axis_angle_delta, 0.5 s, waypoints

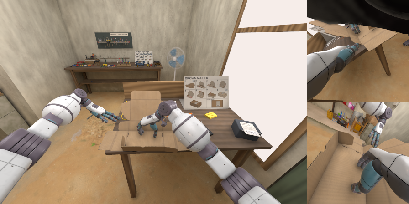R 748 37 843, 0 1 -100, 28 96 1, 70, tips 21 13 153, 29 103 154, 6 103 154. L 871 397 833, 0 -4 -100, 2 100 -4, 35, tips 73 -128 92, 38 -177 119, 6 -189 126. Base. Head 0 31. Camera 226 0 1413, 85 0 -52, 0 -100 0

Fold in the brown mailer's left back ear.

right position: 0.0 0.0 -1.3; rotation: -0.57 0.38 0.73 0.9; gripper: 7.0; thumb: 0.0 0.0 0.0; index: 0.1 0.0 0.1; middle: 0.0 0.1 0.0
left position: -2.9 -5.2 -1.5; rotation: -0.79 0.53 -0.29 0.5; gripper: 3.5; thumb: -0.1 0.0 0.0; index: 0.0 0.0 0.0; middle: -0.1 0.0 -0.1
base: 0.1 0.0 0.0
